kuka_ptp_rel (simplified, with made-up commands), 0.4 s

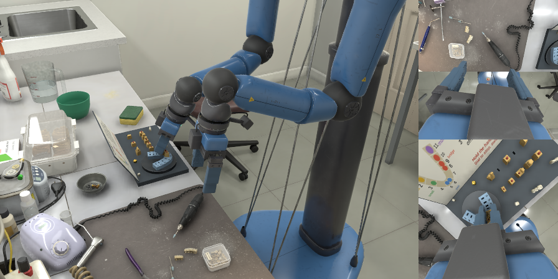R joints -21 -2 92 -21 -77 60, 481 -150 59, 35 -25 -90, -60 -80 -1, 14. L joints -8 4 109 0 -102 -3, 482 157 164, 17 -3 -98, -19 -98 0, 94. Torso joints 754. Base. Camera 795 811 716, -38 -76 -53, -89 45 -1

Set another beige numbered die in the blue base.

R: PTP_REL {A1 -0.07, A2 0.07, A3 0.28, A4 -0.09, A5 -0.24, A6 -0.08}
R: GRIP(28.5)
L: PTP_REL {A1 0.01, A2 -0.06, A3 0.09, A4 0.01, A5 -0.01, A6 -0.01}
